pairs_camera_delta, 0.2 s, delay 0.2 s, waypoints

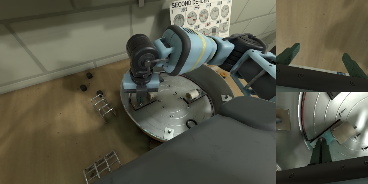R 10 29 450, 0 61 79, 100 -3 2, 2. L -466 209 171, 1 62 79, 90 -35 26, 110. Base. Head -26 52. Camera 414, 0 -62 -79

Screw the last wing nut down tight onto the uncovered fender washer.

R: position x=-1 y=+1 z=-1 rotation rx=+0.0 ry=+17.6 rz=+23.1 grip=-2 | L: position x=+0 y=+1 z=+0 rotation rx=-0.2 ry=-0.4 rz=+0.4 | base forward=+0 left=+0 turn_left=+0.0 | head pan=+0.1 tilt=+0.0
